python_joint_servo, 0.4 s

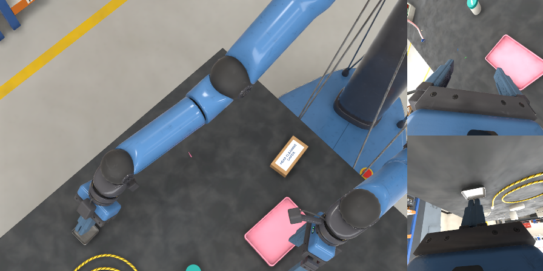R joints 17 46 48 5 -53 -7, 802 -422 41, 64 -13 -76, 20 98 0, 2. L joints -20 21 110 0 -96 120, 602 26 121, 54 -20 -82, -84 -24 -49, 94. Torso joints 590. Base. Camera 817 -68 1312, -27 -18 -94, -55 83 0
right.servo_j([0.297, 0.803, 0.830, 0.079, -0.925, -0.121])
right.gripper.move(0.002)
left.servo_j([-0.346, 0.359, 1.917, 0.006, -1.668, 2.103])
left.gripper.move(0.094)
torso.move(0.590)
base.move(0.000, 0.000, 0.000)

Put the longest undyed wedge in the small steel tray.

right.servo_j([0.297, 0.805, 0.798, 0.083, -0.885, -0.125])
right.gripper.move(0.006)
